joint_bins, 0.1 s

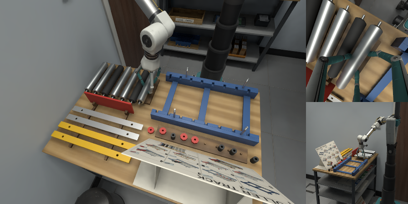R joints 79 51 -123 106 63 -62 -23, 489 -327 46, 0 -17 -99, 0 99 -17, 56, tips 0 -24 201, 33 21 199, -35 20 200. Torso joints 528. Base. Camera 983 -86 683, -52 -24 -82, -32 95 -7

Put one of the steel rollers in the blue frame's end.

133 129 132 135 133 122 129 60 128 128 128 128 128 128 128 128 128 128 128 128 128
